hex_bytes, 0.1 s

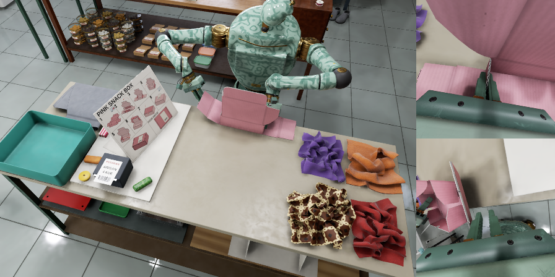R -34 1089 1115, 48 80 -37, -78 57 24, 15. L 270 1091 938, -20 76 -62, -94 3 34, 3. Base. Camera 1927, 0 78 62, 100 0 0

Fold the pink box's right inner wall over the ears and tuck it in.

8307047BF7BD8617F6DBF800800800800800800FFF800800800
